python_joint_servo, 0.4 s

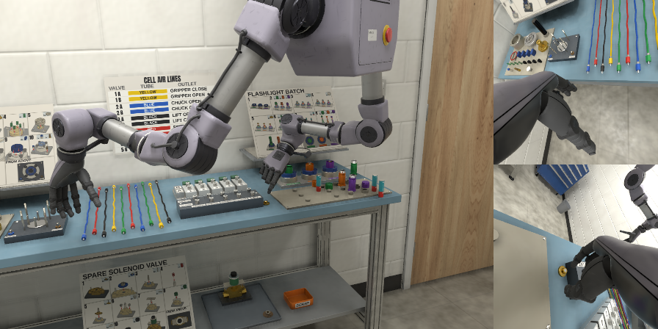R joints -10 9 104 55 -86 -111, 348 -179 914, 32 19 -93, -29 95 10, 21, tips 15 21 124, 23 72 126, 5 43 74, -11 40 66, -27 38 59. L joints 17 27 85 26 -87 3, 492 451 1021, -37 -5 -93, -93 -7 37, 96, tips 15 12 123, 26 -105 124, 5 -106 125, -16 -106 122, -40 -102 103. Torso joints 661. Base. Camera -441 945 1402, 60 -75 -28, -79 -62 -3
right.servo_j([-0.168, 0.156, 1.812, 0.966, -1.505, -1.934])
right.gripper.move(0.021)
right.move_thumb(0.015, 0.021, 0.124)
right.move_index(0.023, 0.072, 0.126)
right.move_middle(0.005, 0.043, 0.074)
right.move_ring(-0.011, 0.040, 0.066)
right.move_little(-0.027, 0.038, 0.059)
left.servo_j([0.305, 0.468, 1.477, 0.460, -1.524, 0.045])
left.gripper.move(0.096)
left.move_thumb(0.015, 0.012, 0.123)
left.move_index(0.026, -0.105, 0.124)
left.move_middle(0.005, -0.106, 0.125)
left.move_ring(-0.016, -0.106, 0.122)
left.move_little(-0.040, -0.102, 0.103)
torso.move(0.661)
base.move(0.000, 0.000, 0.000)

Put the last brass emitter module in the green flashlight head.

right.servo_j([-0.012, 0.067, 1.621, 0.911, -1.787, -2.276])
right.move_thumb(0.015, 0.020, 0.124)
right.move_middle(0.005, 0.043, 0.073)
left.servo_j([0.304, 0.468, 1.478, 0.462, -1.524, 0.046])
